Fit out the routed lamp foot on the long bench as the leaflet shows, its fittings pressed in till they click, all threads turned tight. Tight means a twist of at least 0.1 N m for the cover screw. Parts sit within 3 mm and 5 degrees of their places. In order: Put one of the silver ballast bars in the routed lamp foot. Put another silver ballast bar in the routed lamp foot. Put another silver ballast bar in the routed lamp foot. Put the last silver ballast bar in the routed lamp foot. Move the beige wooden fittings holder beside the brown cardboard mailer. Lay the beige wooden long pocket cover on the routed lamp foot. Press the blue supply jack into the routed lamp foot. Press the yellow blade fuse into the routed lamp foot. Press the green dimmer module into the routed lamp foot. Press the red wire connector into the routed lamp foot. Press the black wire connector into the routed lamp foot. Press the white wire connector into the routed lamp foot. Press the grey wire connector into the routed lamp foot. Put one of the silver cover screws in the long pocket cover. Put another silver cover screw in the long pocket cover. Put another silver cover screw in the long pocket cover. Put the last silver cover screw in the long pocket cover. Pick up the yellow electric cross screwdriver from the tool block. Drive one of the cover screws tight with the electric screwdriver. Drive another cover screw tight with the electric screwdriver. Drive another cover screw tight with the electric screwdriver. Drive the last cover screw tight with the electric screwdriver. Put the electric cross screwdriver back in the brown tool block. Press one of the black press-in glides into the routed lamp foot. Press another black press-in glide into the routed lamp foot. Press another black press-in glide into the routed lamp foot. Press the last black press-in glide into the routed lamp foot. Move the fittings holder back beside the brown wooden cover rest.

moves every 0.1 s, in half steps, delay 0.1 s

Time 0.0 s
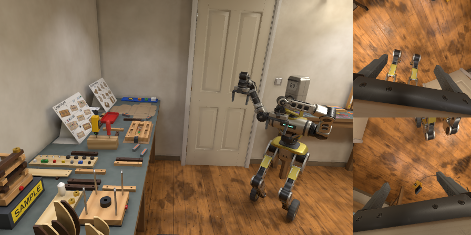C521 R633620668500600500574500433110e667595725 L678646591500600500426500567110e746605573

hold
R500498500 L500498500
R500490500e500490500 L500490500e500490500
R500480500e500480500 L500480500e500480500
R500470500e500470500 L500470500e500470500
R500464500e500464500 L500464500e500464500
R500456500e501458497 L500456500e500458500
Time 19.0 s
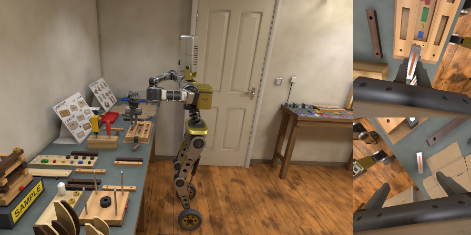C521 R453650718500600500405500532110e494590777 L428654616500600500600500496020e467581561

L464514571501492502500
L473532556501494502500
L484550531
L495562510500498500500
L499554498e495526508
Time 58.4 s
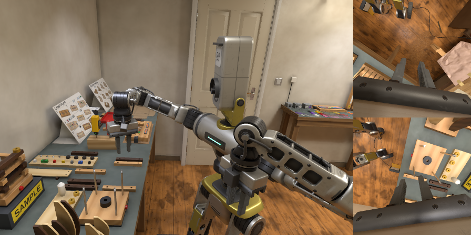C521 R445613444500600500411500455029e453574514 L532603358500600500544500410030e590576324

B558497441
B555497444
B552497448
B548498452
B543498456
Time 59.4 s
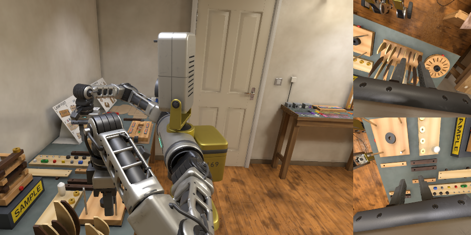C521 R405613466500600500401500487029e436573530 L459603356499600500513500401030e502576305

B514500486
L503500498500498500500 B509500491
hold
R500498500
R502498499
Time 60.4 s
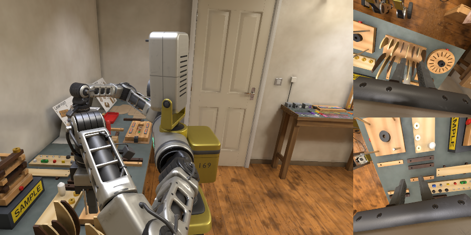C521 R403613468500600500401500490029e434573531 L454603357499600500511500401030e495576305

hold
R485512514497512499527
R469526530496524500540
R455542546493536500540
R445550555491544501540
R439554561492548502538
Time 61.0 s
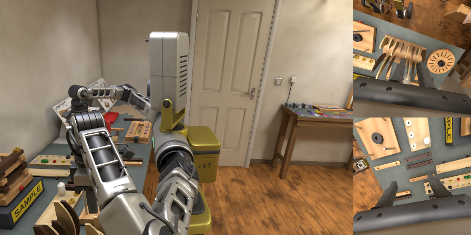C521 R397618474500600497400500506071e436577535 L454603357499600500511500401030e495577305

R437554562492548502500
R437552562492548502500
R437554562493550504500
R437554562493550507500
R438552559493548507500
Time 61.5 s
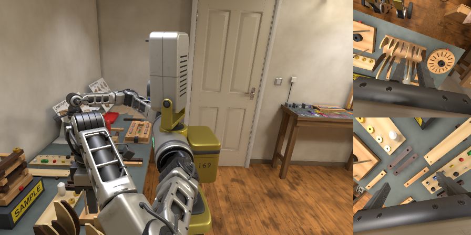C521 R380633491495599491413500549109e439585540 L454603357499600500511500401030e495577305

R436552560494548506500
R435554563494548506500e495516496
R435554563495548508500e493512493
R437552562496548509500
R436554560496548509500
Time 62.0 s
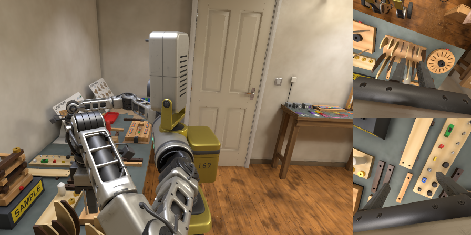C521 R362647508485598489444501583109e438590539 L454603357499600500511500401030e495577305

R436556560496550509500
R439560558499550510500
R445562555499546510500
R460558538498538508500
R476546522500528507500
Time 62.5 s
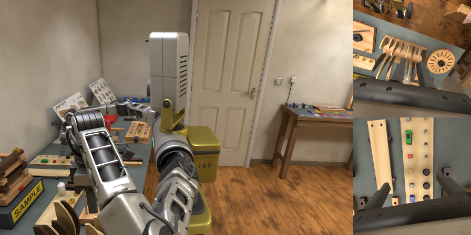C521 R346663524474596496486500599109e432597532 L454603357499600500511500401030e495577305

R488526507500514504500
R496508500501504502500
hold
hold
hold
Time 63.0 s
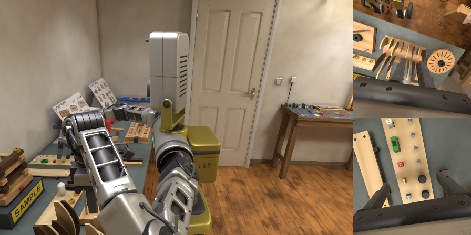C521 R343670527470596500499500600109e430601529 L454603357499600500511500401030e495577305

hold
R500514500
R498528501
R497542499
R497544499
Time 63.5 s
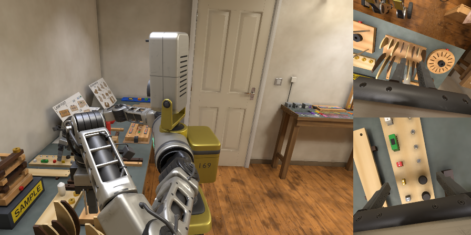C521 R343675527470596500499500600109e429604527 L454603357499600500511500401030e495577305

R499534498
R498520501
R500520500
R500526500
R500520500
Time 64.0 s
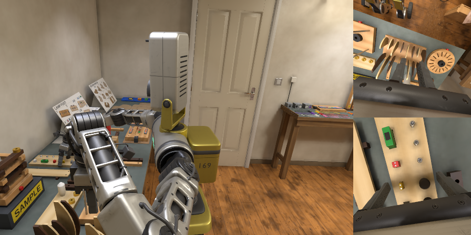C521 R343683527470596500499500600109e427608524 L454603357499600500511500401030e495577305

R500510500
R500504500
R500502500
hold
R500500500500500500479
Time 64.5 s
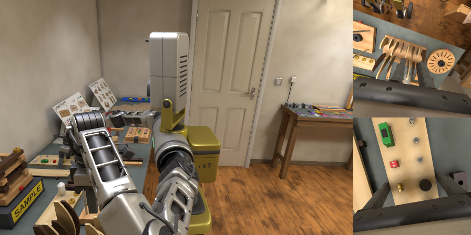C521 R342684527470596500499500600109e427609523 L454603357499600500511500401030e495577305

hold
hold
hold
R500498500
R500492500
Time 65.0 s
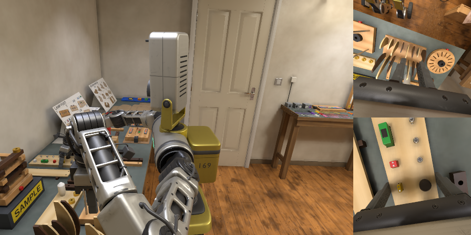C521 R342684527470596500499500600100e427609523 L454603357499600500511500401030e495577305

R500488500
R500486500
hold
hold
R498494501
R500492500
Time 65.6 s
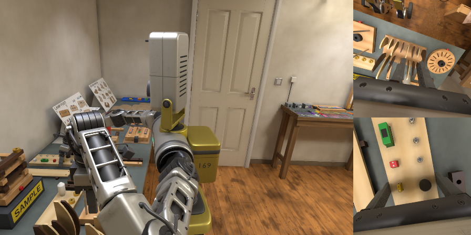C521 R343683527471596500499500600100e428608524 L454603357500600500511500401030e495577305

R500482500
R500470500
R500454500
R503444498500498500500
R522432489500490500500
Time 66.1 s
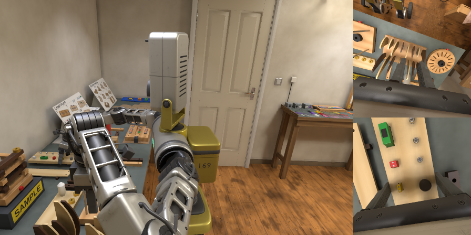C521 R343677527471596500499500600100e428605526 L454603357500600500511500401030e495577305

R545428477500482500500
R564432470498480501500
R572440465498480501500
R576448463500478500500
R579452461500478500500
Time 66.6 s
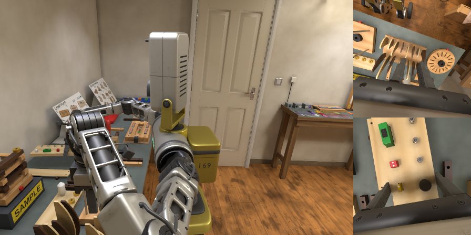C521 R355660521470595495484500599100e440595541 L454603357500600500511500401030e495577305

R579454461500478500500
R581454460499478498500
R581454460499478498500
R579452461500478500500
R579454461500478500500
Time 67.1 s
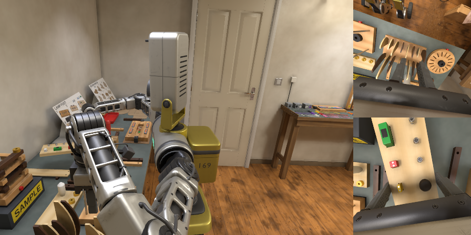C521 R378647510473596489463500593100e457592553 L454603357500600500511500401030e495577305

R578456462500480500500
R566464469500484500500
R547472478497488499500
R525484487497492499500
hold
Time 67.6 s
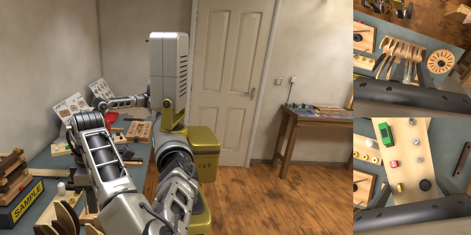C521 R395638502474595485449500586100e465591556 L454603357500600500511500401030e495577305

hold
hold
B499500499
B494500490
B484500474
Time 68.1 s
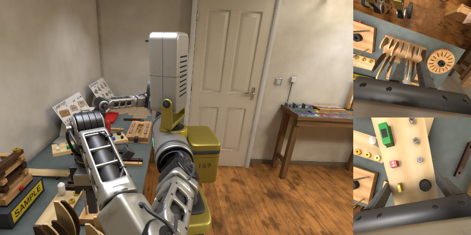C521 R396638502475596485449500586100e467591557 L454603357500600500510500401030e494577305

R504496502 B474501457
L505498504 B466502444
R504496502 B461502437
R503496501 B461502437
B465502443
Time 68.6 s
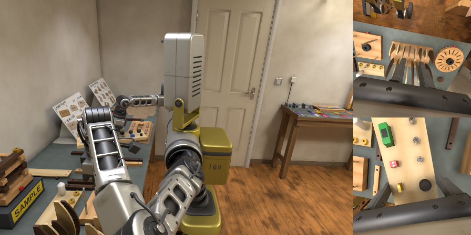C521 R422638521472595489463500593100e500591563 L456603369500600500494500400030e488576310

L499500498 B473502454
B483501470
R495498496 L496502498 B494500488
R493498497 L498502497 B500500495
B503500490
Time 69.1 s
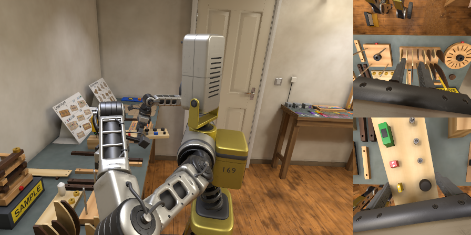C521 R449638534471595493477500597100e532591564 L460603378499600500480500402030e483577315

R500498500 B503500479
L501498502 B503500471
B504500463
R503496501 B505500456
B505499448
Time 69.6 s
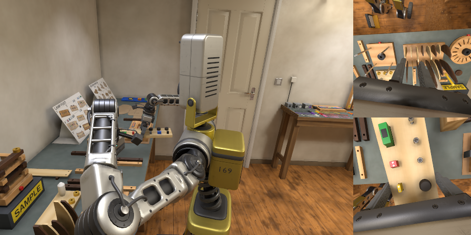C521 R457638542470595496487500599100e545591564 L453603386499600500470500405030e467577323

L501500502 B506499442
B507499437
R500498500 B508500432
R500498500 B508500427
R503498501500502500500 L500500500 B508500423
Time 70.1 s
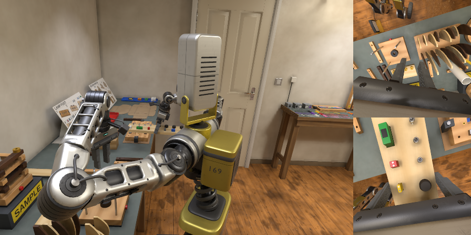C521 R481638559470595503511500599100e573591560 L441603408500600500449500414030e439576345

B509499421
R502496499500500500500 B509499419
B509499417
B509499416
B510499417
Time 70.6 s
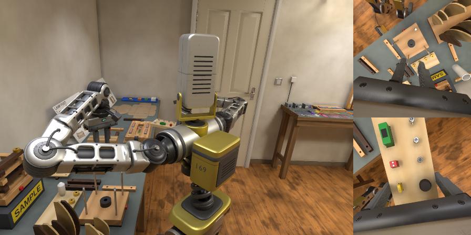C521 R518638572473596512541500591100e606591544 L433603440500600500425500434030e412576380

R500498500 B509500419
B509500421
B508499424
B508499428
B508500432
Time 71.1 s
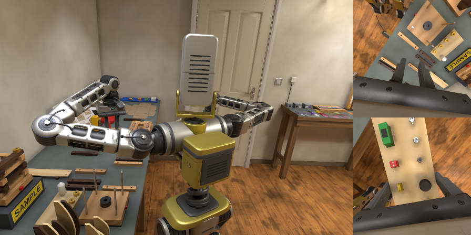C521 R555638573478596519566500575100e630591521 L435603472500600500409500459030e398576420

B507500437
R497496499 B506500443
B506500450
B505500457
L499500498 B504499464
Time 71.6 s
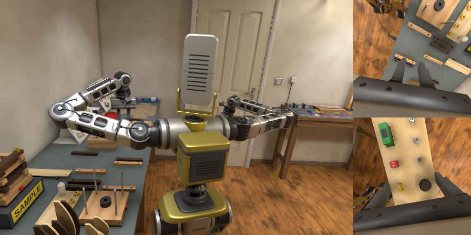C521 R582638567482596524580500559100e643591501 L443603494500600500402500479030e395576450

R497496499 B503499471
B502500480
R498498501 L497500499 B501500488
L496500498
hold
